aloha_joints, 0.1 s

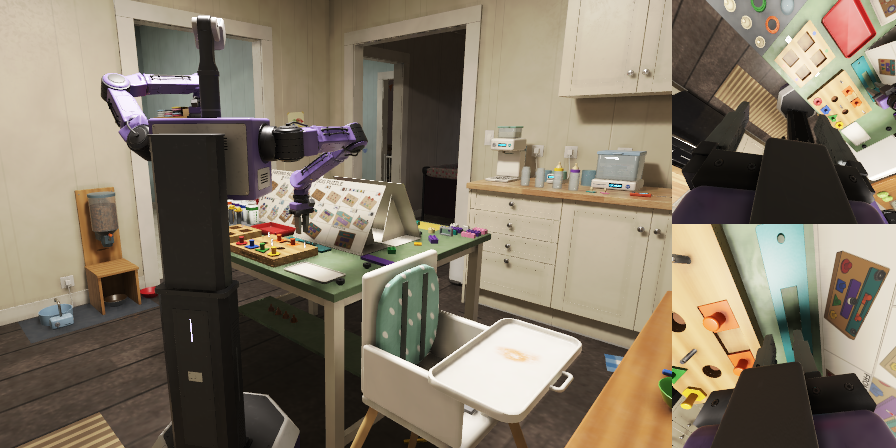R joints 96 39 54 103 -74 -68 28, 468 -172 71, 1 0 -100, 81 -59 0, 27. L joints 151 45 47 97 -13 -113 74, 475 252 461, 0 0 -100, 0 -100 0, 94. Torso joints 834. Base. Camera -1243 -643 504, 96 18 -22, 19 -98 0
[2.641, 0.779, 0.821, 1.689, -0.232, -1.979, 1.296, 1.00, 1.680, 0.681, 0.945, 1.793, -1.293, -1.181, 0.485, 0.29, 0.834, 0.000, 0.000, 0.000]

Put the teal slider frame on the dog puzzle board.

[2.640, 0.778, 0.821, 1.688, -0.232, -1.979, 1.295, 1.00, 1.616, 0.643, 0.927, 1.736, -1.347, -1.118, 0.472, 0.29, 0.834, 0.000, 0.000, 0.000]
